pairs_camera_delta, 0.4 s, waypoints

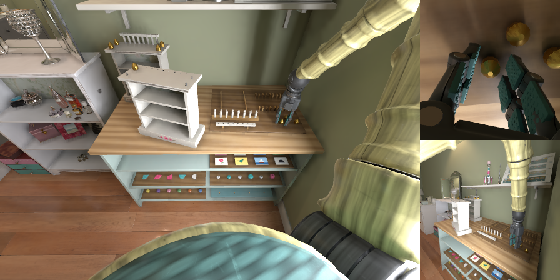R 387 -109 899, 0 69 73, 90 31 -30, 37. Base. Camera 614, 0 -69 -73

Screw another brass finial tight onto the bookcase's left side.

position x=+1 y=+0 z=+0 grip=-20 | base forward=+0 left=+0 turn_left=+0.0
